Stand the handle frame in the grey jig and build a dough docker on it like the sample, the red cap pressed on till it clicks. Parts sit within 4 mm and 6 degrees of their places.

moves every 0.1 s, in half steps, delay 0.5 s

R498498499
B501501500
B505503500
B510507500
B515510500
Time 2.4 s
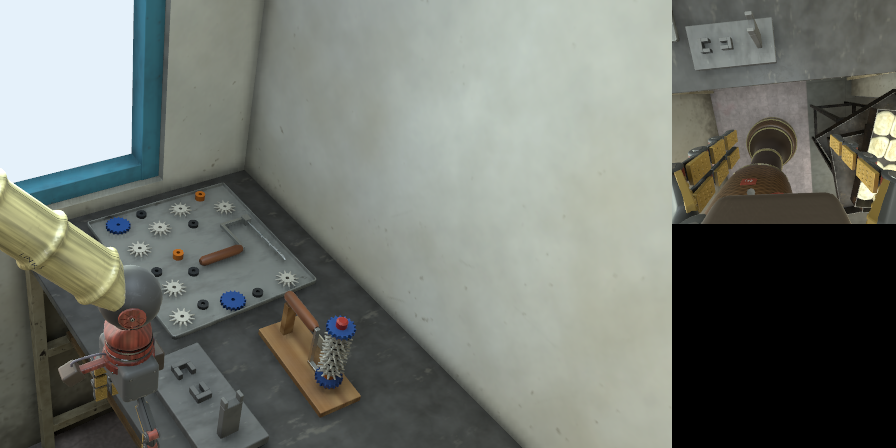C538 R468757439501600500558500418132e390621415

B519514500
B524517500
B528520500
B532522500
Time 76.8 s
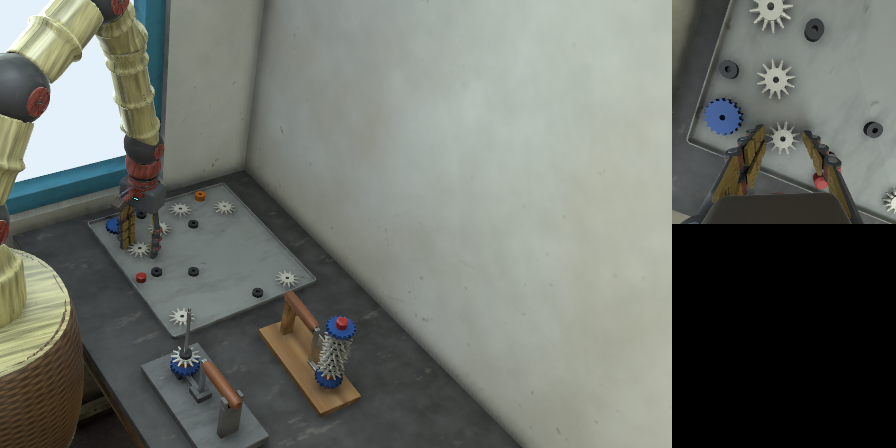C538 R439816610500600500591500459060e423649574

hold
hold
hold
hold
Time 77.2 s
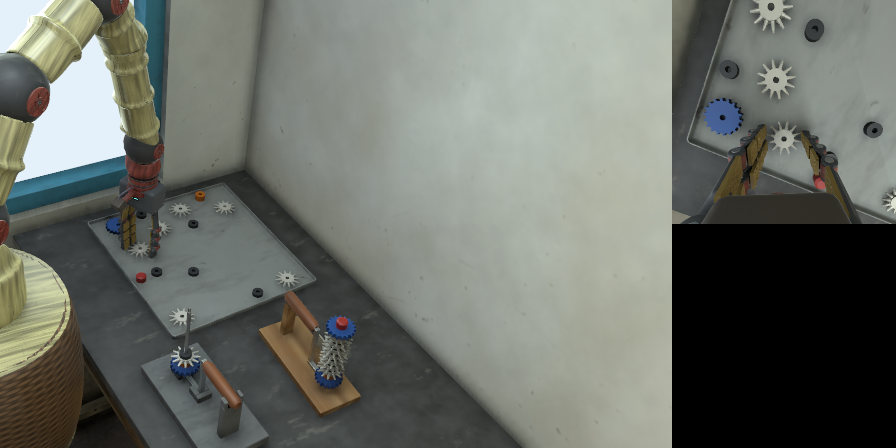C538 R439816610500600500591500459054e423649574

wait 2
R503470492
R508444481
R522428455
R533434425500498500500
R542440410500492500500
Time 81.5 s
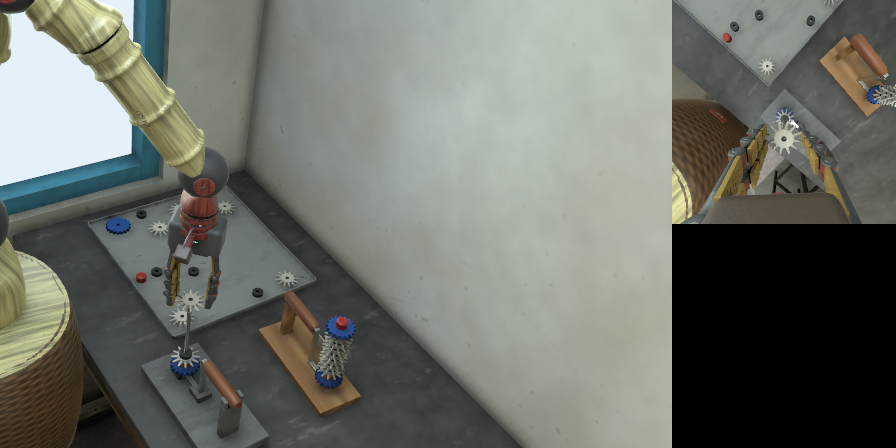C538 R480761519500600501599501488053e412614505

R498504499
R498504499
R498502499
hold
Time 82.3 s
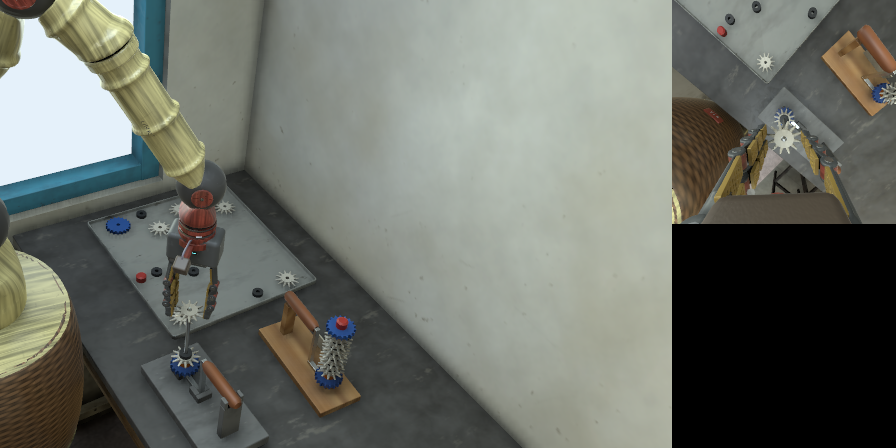C538 R480767518500600500599500488053e417616506

R497496500
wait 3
R498520499
R498542499
R498560499
R498562499
R497564498
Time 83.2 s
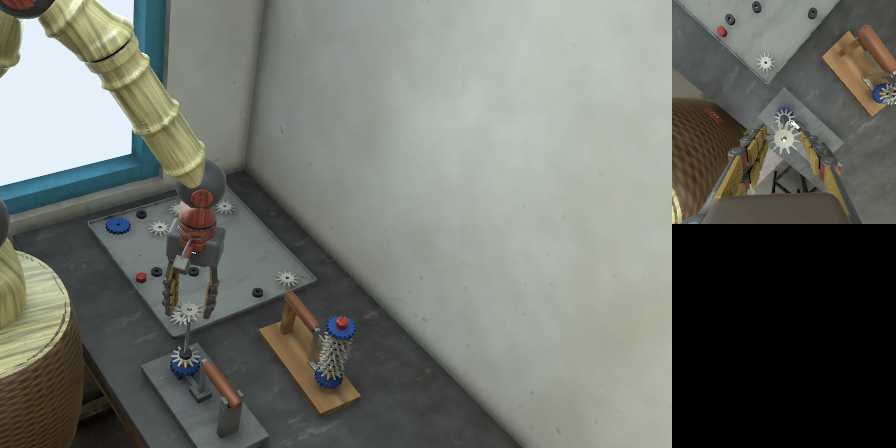C538 R480767518500600500599500488053e416616506

R497562498
R496556499
R498546499
R498534499
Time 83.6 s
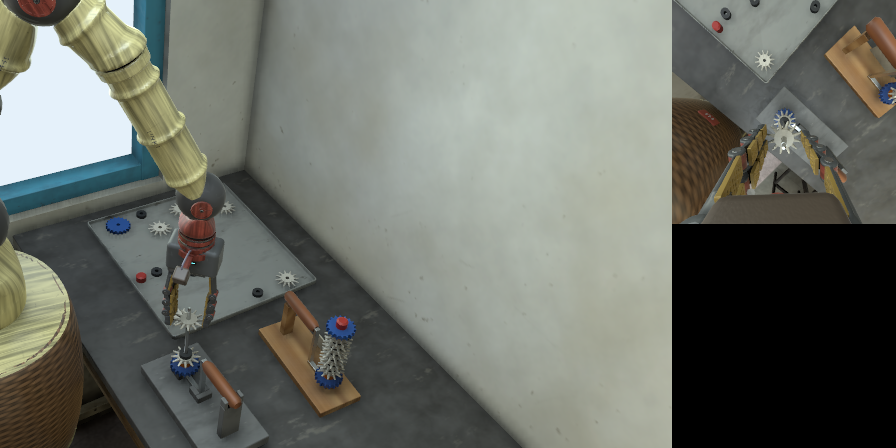C538 R480773518500600500599500488053e424618507

R496522499500500500511
R497508500
hold
hold
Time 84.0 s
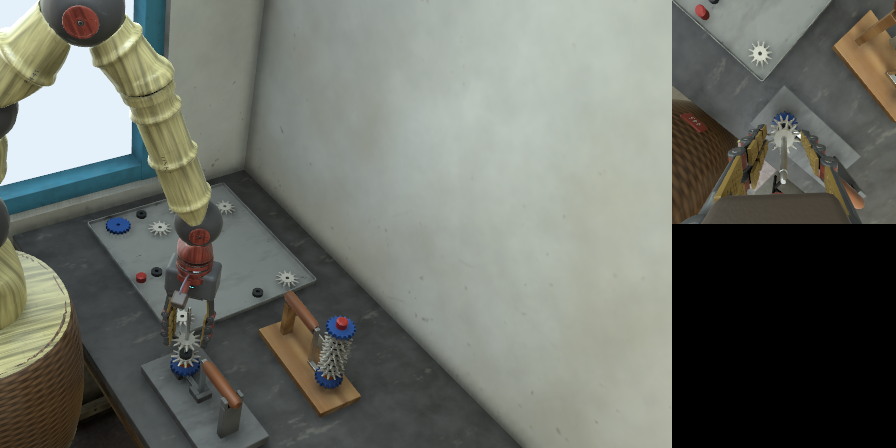C538 R480789518499600500599501488053e436625509

hold
hold
hold
hold
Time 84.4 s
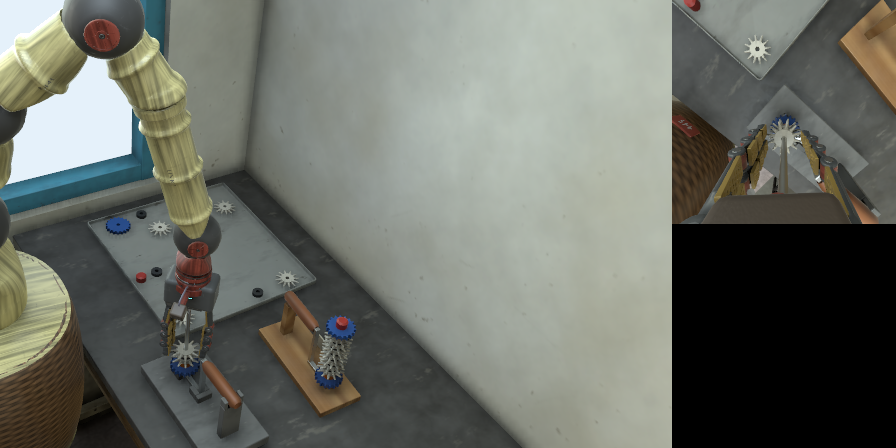C538 R480795518499600500599501488053e441628510

R498476503
R499456512
R503452541
R503468573500500500469
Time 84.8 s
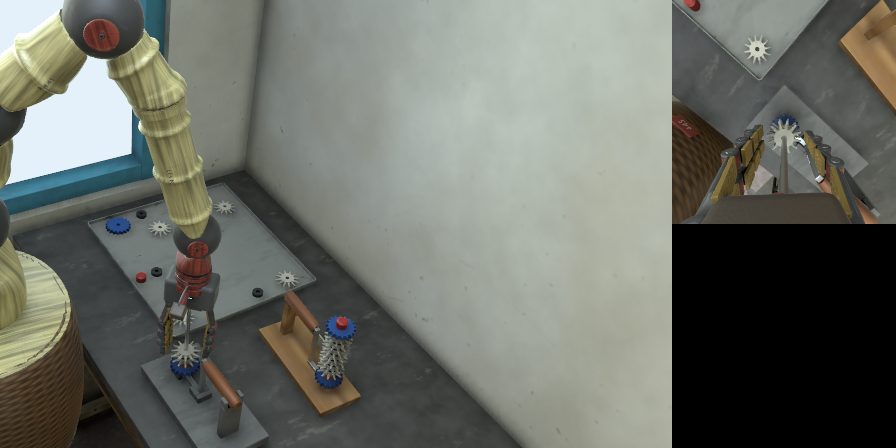C538 R480794518500600500599500488064e441628510

R501490596500504500500
R496508603500508500500
R489520602500510500500
R486524603503512500500
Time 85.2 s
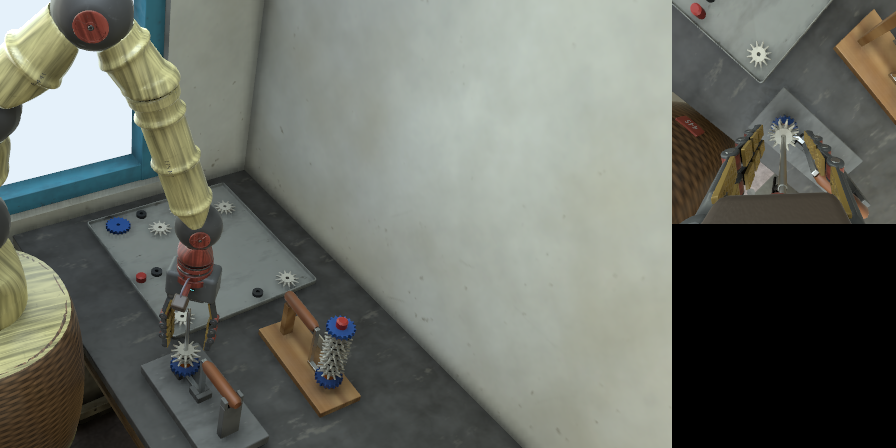C538 R480790519500600500599500488065e437626510

R483526601503512500500
R485524602503512500500
R485526602503512500500
R486526600503512500500
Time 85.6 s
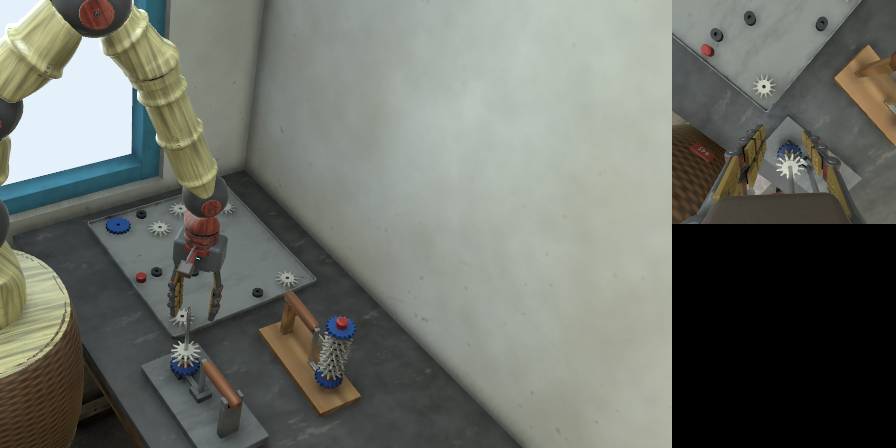C538 R480787537500600499599500485059e435626519

R486526600503512500500
R487524601503512502500
R487526601503510502500
R486526596503508500500
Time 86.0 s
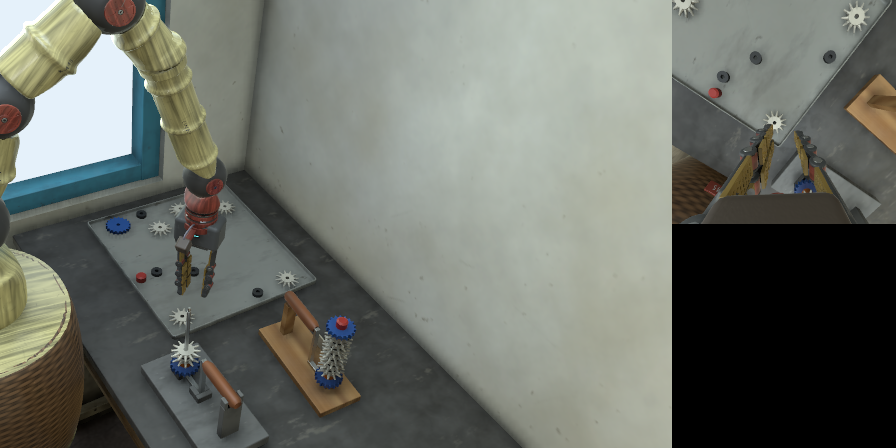C538 R477794561500600499597499476033e437631532

R488530572503506500500
R492530546
R497520518
R500506503
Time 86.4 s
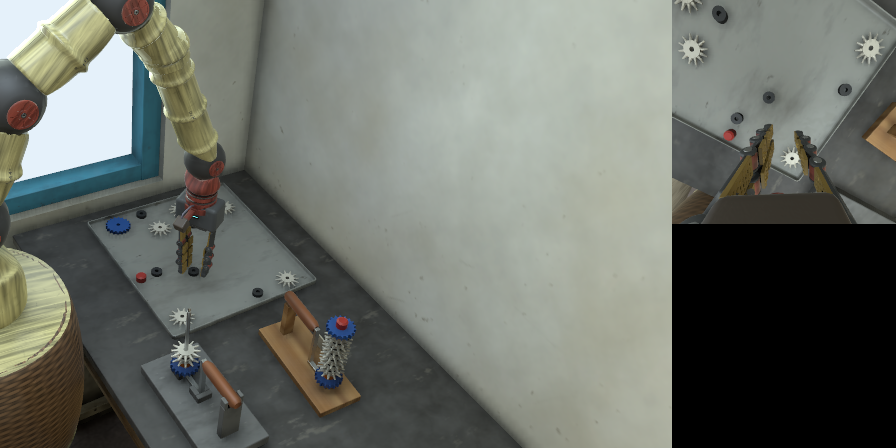C538 R474799583500600499595500468034e438637546

hold
R500498497
hold
hold
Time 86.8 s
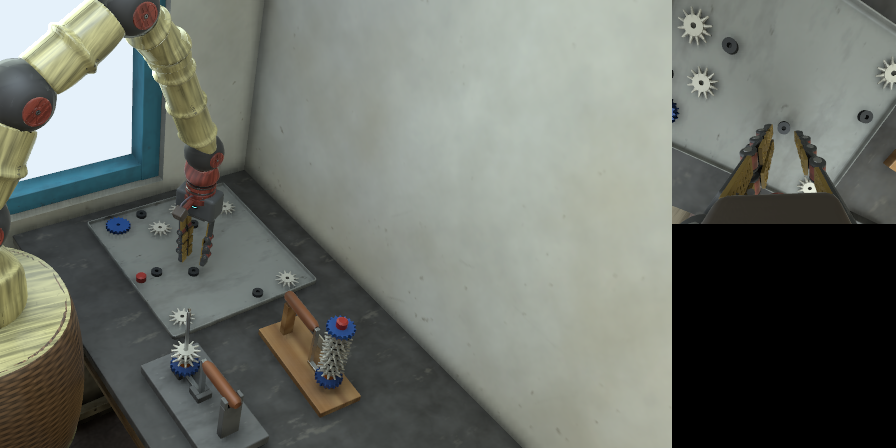C538 R472806597500600499593500464034e439644557

hold
hold
R501496496
hold
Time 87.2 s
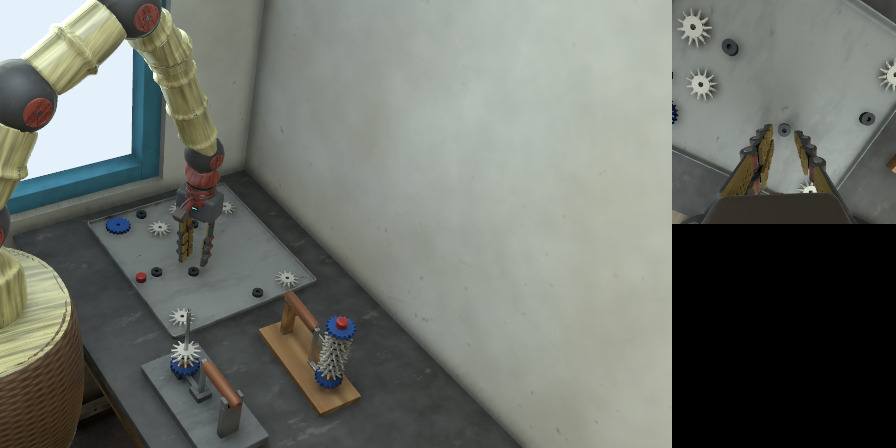C538 R473806597500600500593500464034e439645558

R501496496
hold
hold
hold
R500512497
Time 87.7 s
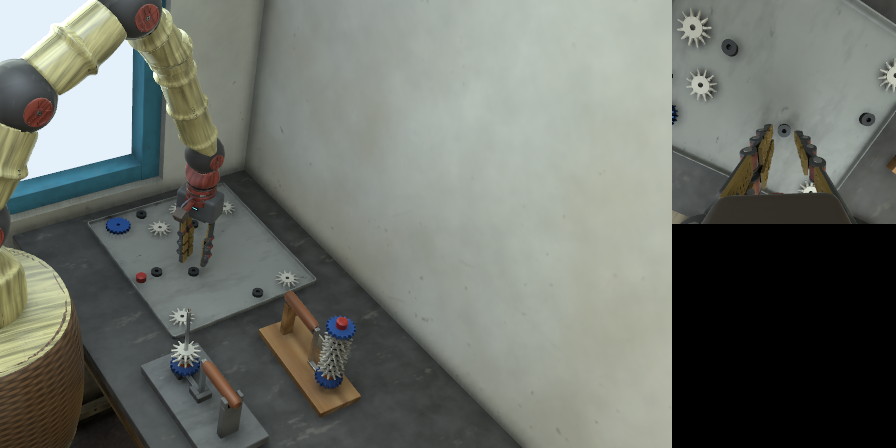C538 R473806597500600500593500464034e439645558

R500528497
R500536497
R501532498
R498524496
R498514496
R500504497
